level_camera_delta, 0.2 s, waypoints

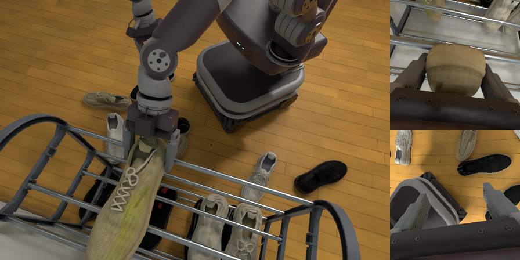R -129 608 593, 21 93 -29, -96 25 11, 94. L -104 482 169, -18 80 -58, 95 -1 -31, 88. Camera 1063, 0 90 44, 100 0 0

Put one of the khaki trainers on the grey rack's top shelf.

R500500500 L500502500501501500506
